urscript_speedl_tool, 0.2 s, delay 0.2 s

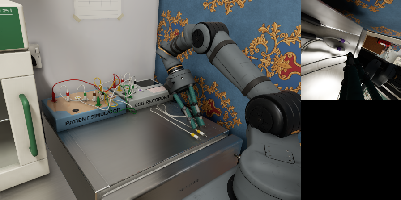R 195 415 732, 40 74 -54, 92 -34 22, 20. Camera 451, 2 41 91, 100 -5 0

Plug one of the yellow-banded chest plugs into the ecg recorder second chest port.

speedl(in_tool([0.015, -0.005, 0.020, 0.00, 0.00, 0.00]), a=5)
rq_move(215)
